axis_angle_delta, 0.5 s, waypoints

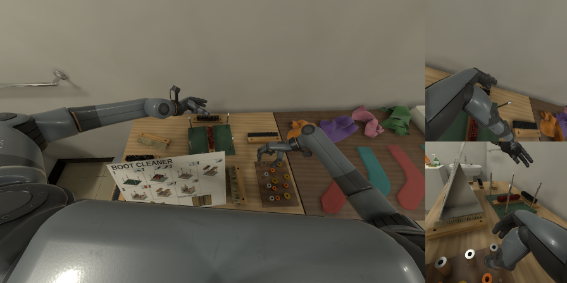R 403 -240 79, -46 26 -85, 49 87 0, 49, tips 17 14 124, 26 79 125, 6 79 125, -13 40 67. L 583 71 237, 6 -91 -42, -89 -23 38, 96, tips 17 13 122, 29 -106 123, 6 -107 125, -13 -40 67. Base. Head 4 60. Camera 117 4 741, 50 3 -87, 7 -100 0

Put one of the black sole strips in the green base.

right position: 0.0 0.0 0.0; gripper: 5.0; thumb: 0.0 0.0 0.0; index: 0.0 0.0 0.0; middle: 0.0 0.0 0.0; ring: 0.0 0.0 -0.1
left position: 2.7 7.0 -3.5; rotation: 0.88 -0.11 -0.46 39.5; thumb: 0.0 0.0 0.0; index: 0.0 0.0 0.0; middle: 0.0 0.0 0.0; ring: 0.0 0.0 0.0
base: 0.0 0.0 0.0
